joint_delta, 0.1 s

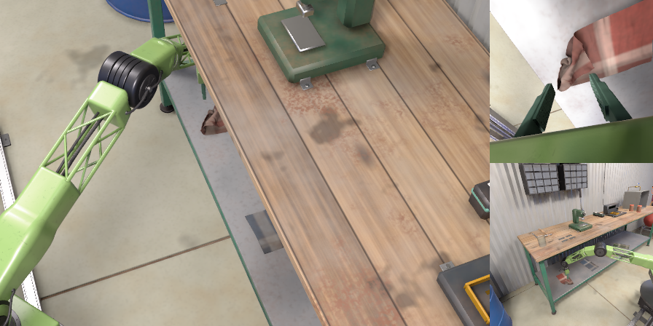R joints -3 71 51 0 57 -40, 1139 48 351, 0 0 -100, 67 -74 0, 63. Torso joints 248. Base. Camera -213 -907 2168, 51 32 -80, 53 -85 0

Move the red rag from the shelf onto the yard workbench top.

R497536441500523613493 B500500500
